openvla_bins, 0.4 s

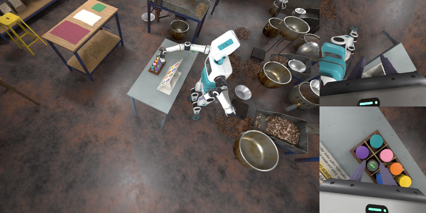R -17 -571 1969, -28 47 84, -32 -87 38, 53. L 445 -89 1464, -22 16 96, -85 46 -27, 57. Base. Camera 1615, 7 -42 -91

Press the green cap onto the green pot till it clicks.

129 122 117 128 128 128 105 128 128 128 128 128 128 114 128 128 128
